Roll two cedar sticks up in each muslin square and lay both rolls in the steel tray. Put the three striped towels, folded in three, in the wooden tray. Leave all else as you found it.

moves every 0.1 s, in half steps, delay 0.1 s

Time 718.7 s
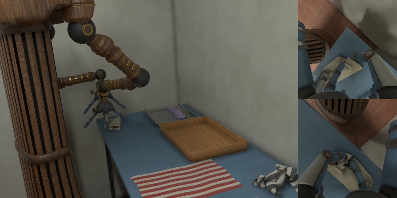C515 R412676746500600500476500597020t500480679i646500658m500520679r354500658e479582669 L404665790500600500481500598033t500527679i646500657m500474678r355500658e303595763

Rt500505500m500495500
Rt500505500m500494500
Rt500505500m500494500
Rt500505500m500494499
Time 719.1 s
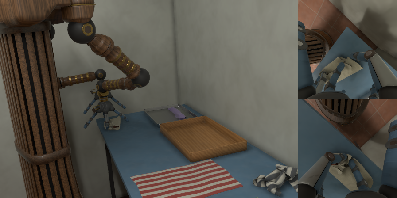C515 R412676746500600500476500597008t500486679i646500658m500514680r354500658e479582669 L404665790500600500481500598033t500527679i646500657m500474678r355500658e303595763

Rt500505500m500493499
Rt500505500m500494500
Rt500505500m500494502
Rt500507500m500492500
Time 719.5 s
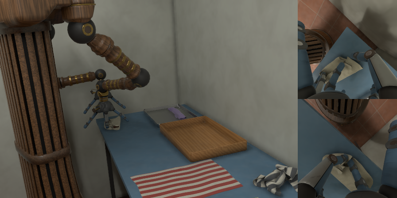C515 R412676746500600500476500597000t500490680i646500658m500510682r354500658e479582669 L404665790500600500481500598033t500527679i646500658m500474678r355500658e303595763

Rt500508499
Rt500513493i497500502m500481491r503500502
Rt500520486i494500505m500468482r507500506
Rt500526481i492500506m500460474r508500506
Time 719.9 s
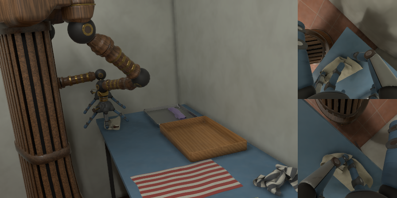C515 R412676746500600500476500597000t500489682i642500661m500507682r359500661e479582669 L404665790500600500481500598033t500527679i646500657m500474678r355500658e303595763

Ri492500506r508500506
Rt500528482i492500506r508500506
Ri492500505r508500505
Ri492500505r508500505
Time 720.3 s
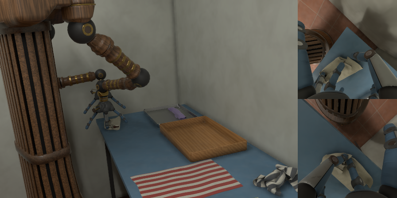C515 R412676746500600500476500597000t500489682i633500668m500506682r367500668e479582669 L404665790500600500481500598033t500527679i646500657m500474678r355500658e303595763

Ri492500505r508500505
Ri492500505r508500505
Ri491500505r508500504
Ri491500504r508500504
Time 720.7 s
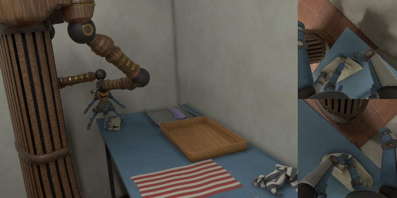C515 R412676746500600500476500597000t500489682i623500674m500506682r377500673e479582669 L404665790500600500481500598033t500527679i646500657m500474678r355500658e303595763

Ri493500503r507500504
Ri496500502
hold
hold
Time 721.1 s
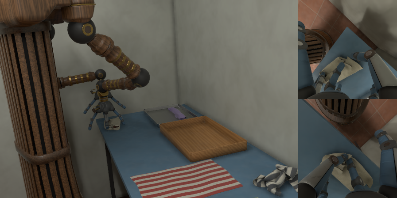C515 R412676746500600500476500597000t500489682i616500677m500506682r384500677e479582669 L404665790500600500481500598033t500527679i646500657m500474678r355500658e303595763

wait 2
R500498497504500501500 L499498494
R501496496510502503500 L501498493
R502492491516502503500e522506469 L500498490
R503490490520504503500e526506462 L503496487
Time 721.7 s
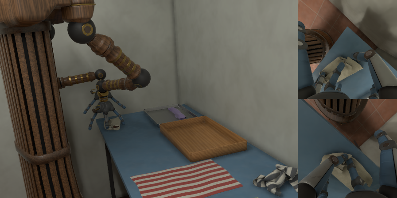C515 R412676746499600505477494597000t500489682i616500677m500506682r384500677e482584665 L404665789500600500481500598033t500527679i646500657m500474678r355500658e303596762

R505490491522504505500e526510454 L503496487e502496510
R503492493523502506500 L502498488e499488517
R503492493523502506500 L502500488e499486520
R502490491522504505500 L502498488e499486520
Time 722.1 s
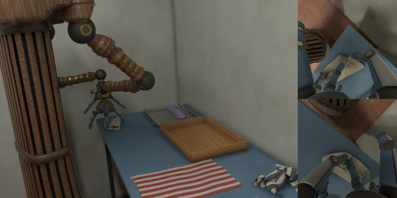C515 R412674745495597523479477595000t500489682i616500677m500506682r384500677e487586654 L405665787500600500481500598033t500527679i646500657m500474678r355500658e303594765

R501492493517504504500 L500498490e501492511
R499494494513502503500 L501498493
hold
hold
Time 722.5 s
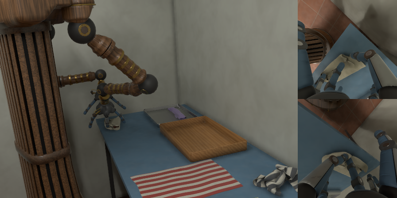C515 R413673744494594534482466592000t500489682i616500677m501506682r384500677e489588647 L405665785500600500481500598033t500527679i646500657m500474678r355500658e302593766

L500498497
hold
hold
hold
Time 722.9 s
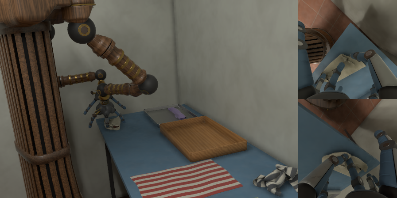C515 R413673744494594534482466592000t500489682i616500677m501506682r384500677e489588647 L405665785500600500481500598033t500527679i646500657m500474678r355500658e302593766

R501498496
L501498496
hold
R501498498
hold
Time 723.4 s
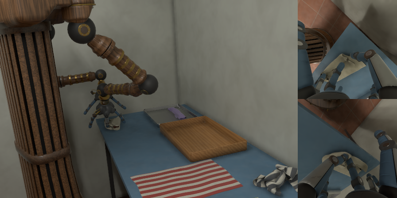C515 R413673744494594534482466592000t500489682i616500677m501506682r384500677e489588647 L405665785500600500481500598033t500527679i646500657m500474678r355500658e303593766

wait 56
L501502493
L503506487
L503510480
L503512477
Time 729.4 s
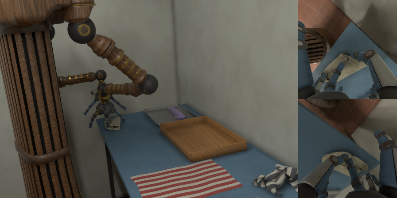C515 R413673744494594534482466592000t500489682i616500677m501506682r384500677e489588647 L405666784500600500481500598033t500527679i646500657m500474678r355500658e303593765

L503516480
L504522483
L503526487
L501524493
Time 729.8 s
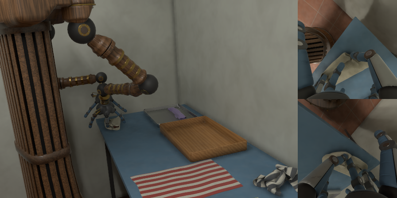C515 R413673744494594534482466592000t500489682i616500677m501506682r384500677e489588647 L406671780500600500481500598033t500527679i646500657m500474678r355500658e304595764

L500518497
L500514497
hold
hold
